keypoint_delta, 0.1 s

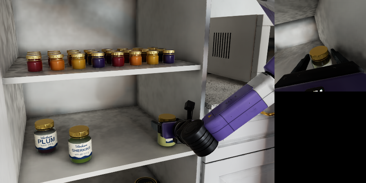R 104 334 847, -22 21 95, 97 0 23, 86. Camera 412, 0 25 97, 100 1 0

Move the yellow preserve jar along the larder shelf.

R500500500496500499504500501
